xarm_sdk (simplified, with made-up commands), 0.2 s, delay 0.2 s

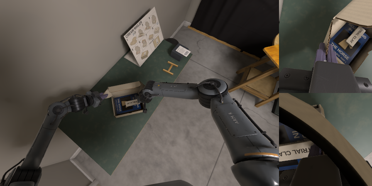R 493 -69 40, 22 6 -97, 9 -100 -4, 24. L 516 183 175, 45 -50 -73, -76 -65 -3, 6. Base. Head -8 68. Camera 216 -8 884, 37 -5 -93, -14 -99 0
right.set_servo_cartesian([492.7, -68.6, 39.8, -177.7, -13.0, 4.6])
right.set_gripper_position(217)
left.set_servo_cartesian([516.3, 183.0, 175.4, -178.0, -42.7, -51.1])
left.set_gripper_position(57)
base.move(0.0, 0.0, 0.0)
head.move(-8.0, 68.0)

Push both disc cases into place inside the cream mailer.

right.set_servo_cartesian([482.9, -72.7, 85.7, -177.9, -12.9, 4.6])
left.set_servo_cartesian([516.4, 183.0, 175.6, -178.1, -42.6, -51.1])
left.set_gripper_position(0)
